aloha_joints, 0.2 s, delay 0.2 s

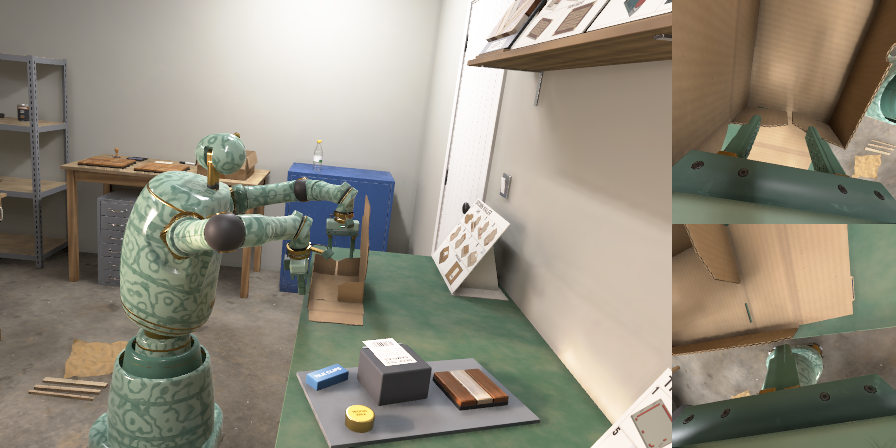R joints 142 57 -118 128 128 -78 86, 462 -197 55, 12 24 -96, 2 -97 -24, 0. L joints 117 25 -87 88 138 -118 14, 573 102 80, 3 -1 -100, -100 -1 -3, 63. Torso joints 167. Base. Camera 517 -1663 632, 2 97 -24, 100 1 10
[2.049, 0.435, -1.526, 1.534, 2.406, -2.068, 0.252, 0.57, 2.486, 1.003, -2.061, 2.226, 2.228, -1.356, 1.499, 0.00, 0.167, 0.000, 0.000, 0.000]

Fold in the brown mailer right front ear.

[2.019, 0.435, -1.530, 1.527, 2.396, -2.060, 0.233, 0.59, 2.412, 0.811, -2.070, 1.944, 2.332, -1.388, 1.367, 0.00, 0.166, 0.000, 0.000, 0.000]
